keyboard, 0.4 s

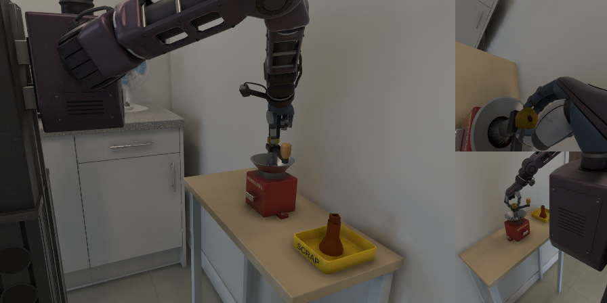R 121 195 793, 1 100 0, 20 0 98, 24, tips 12 20 104, 20 58 105, 5 57 105, -8 34 49, -18 33 44. Base. Camera 386, 0 28 96, 100 -1 0

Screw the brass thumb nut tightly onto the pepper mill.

> a1 f1 e27 x15 middle 0 1 1 ring 0 1 -1 little 0 1 -1
